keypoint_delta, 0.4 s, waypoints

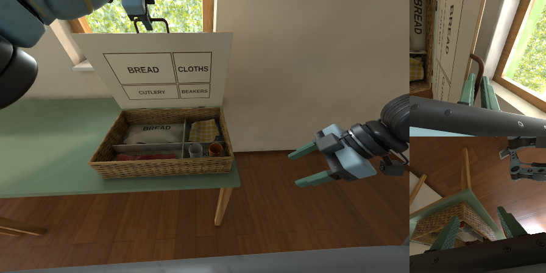R 246 317 192, -47 88 9, -21 0 -98, 72. L -182 59 570, -5 71 71, -5 -71 70, 13. Base. Head -3 46. Camera 531, 0 72 70, 100 0 0

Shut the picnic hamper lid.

R500500500 L502501492 E501499
